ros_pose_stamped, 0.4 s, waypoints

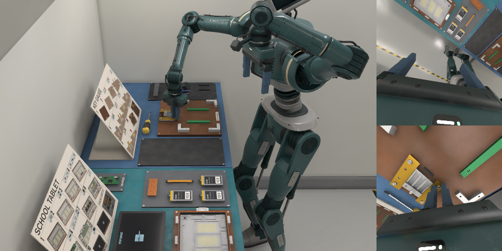R 401 -287 34, 0 0 -100, -61 79 0, 12. L 359 379 521, 0 0 -100, 0 -100 0, 110. Base. Camera 960 1428 1109, -29 -80 -53, -94 34 0
right_pose: {position: {x: 0.4007, y: -0.2865, z: 0.0339}, orientation: {x: 0.324, y: -0.946, z: 0.002, w: 0.001}}
right_gripper: {position: 0.0123}
left_pose: {position: {x: 0.3595, y: 0.3786, z: 0.5210}, orientation: {x: 1.000, y: 0.000, z: 0.000, w: 0.000}}
left_gripper: {position: 0.1100}
base: {forward: 0.0000, left: 0.0000, turn_left: 0.000}

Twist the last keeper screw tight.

right_pose: {position: {x: 0.4007, y: -0.2866, z: 0.0345}, orientation: {x: 0.322, y: -0.947, z: 0.001, w: 0.000}}
right_gripper: {position: 0.0003}
left_pose: {position: {x: 0.3586, y: 0.3786, z: 0.5203}, orientation: {x: 1.000, y: 0.000, z: 0.000, w: 0.000}}
base: {forward: -0.0005, left: 0.0004, turn_left: -0.001}
